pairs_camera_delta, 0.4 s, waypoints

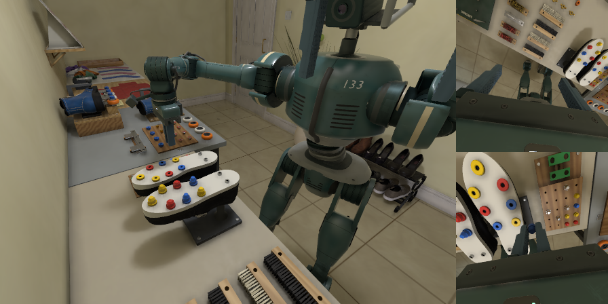R -178 -36 681, 0 86 52, -53 -44 72, 15. L 136 -77 217, -1 86 52, -74 -35 58, 110. Base. Camera 527, 1 -86 -52

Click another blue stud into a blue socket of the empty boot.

R: position x=+38 y=+34 z=-56 rotation rx=+0.1 ry=+0.0 rz=-0.2 grip=-15 | L: position x=+0 y=+1 z=+0 | base forward=+0 left=+0 turn_left=+0.0
